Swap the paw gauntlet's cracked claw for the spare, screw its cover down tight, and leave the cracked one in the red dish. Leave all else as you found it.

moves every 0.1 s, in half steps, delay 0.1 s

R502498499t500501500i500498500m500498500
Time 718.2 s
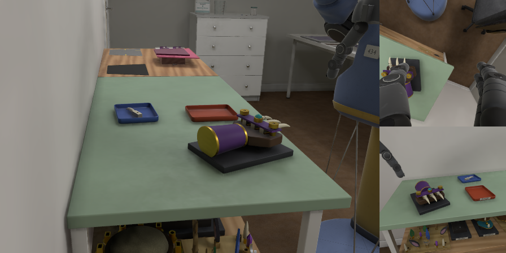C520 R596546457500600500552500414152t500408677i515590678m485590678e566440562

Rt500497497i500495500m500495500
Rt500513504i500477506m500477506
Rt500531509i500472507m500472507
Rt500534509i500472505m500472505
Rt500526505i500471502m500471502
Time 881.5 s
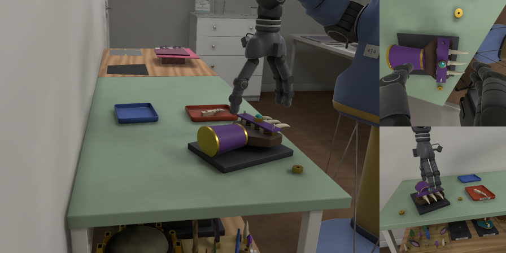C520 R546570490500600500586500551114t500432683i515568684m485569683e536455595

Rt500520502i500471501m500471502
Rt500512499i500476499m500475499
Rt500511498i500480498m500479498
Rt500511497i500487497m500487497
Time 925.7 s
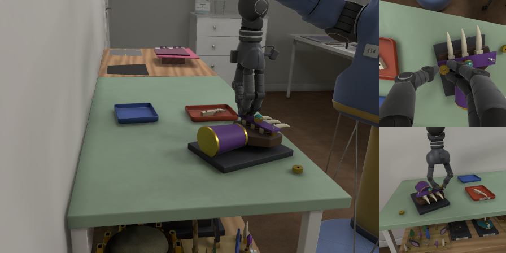C520 R538578503500600500510500400013t500481676i515517678m485517678e523473608

R506496498500590500500e507486497
R506496498500592500500
R504498498500596500500e489522500
R503498497500574500500
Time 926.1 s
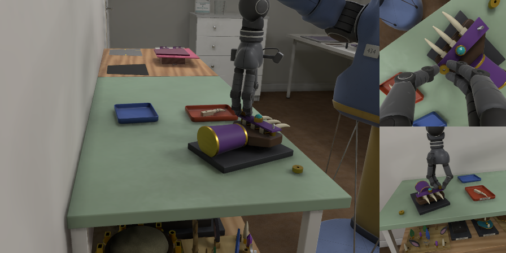C520 R538578502500600500445500417013t500482676i515517678m485518678e523472608

R504496498500534500500
hold
hold
R502498499501488502500t500508497i500495498m500495498e510480498
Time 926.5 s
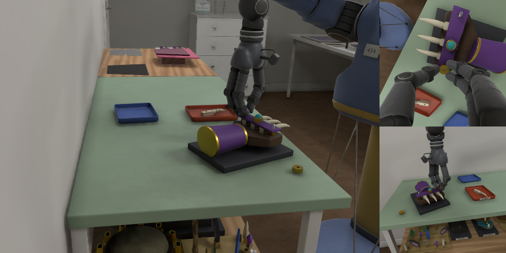C520 R538578502501600500426501432013t500482676i515517678m485517678e522473608

R502496499501472502500t500502499i500499499m500499499e519462499
R502496499500444500500t500499500i500501500m500501500e518464501
R500496500499418498500t500498500i500502500m500502500
R500496500500406500500t500497500i500503500m500504500e510478503
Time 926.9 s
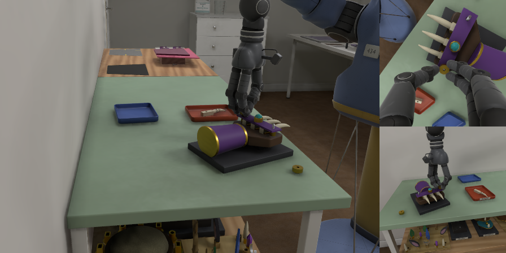C520 R538578502500600500450500414016t500480677i515519678m485518678e526466607

R502496499500402500500t500497500i500503500
R502496499500402500500t500497500m500503500e512478497
R502498499500402500500
R500496500500404500500i500501500e513478499
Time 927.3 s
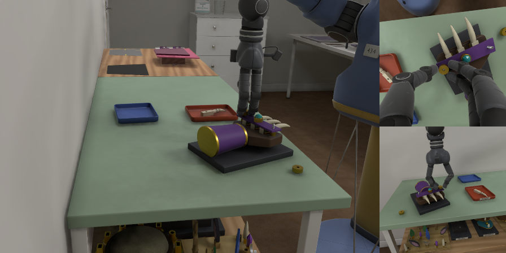C520 R538578502500600500520500402023t500477677i515522678m485522678e529461607

R499498498500404500500
R499498498500404500500
R501496497500408500500
R502496499500410500500
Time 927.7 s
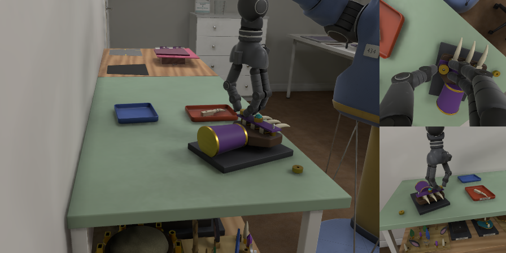C520 R537578502500600500579500438024t500476677i515522678m485522678e532456606

R504498498500406500500
R503498497500400500500
R503498497500400500500e518478491
R503496497500400500500
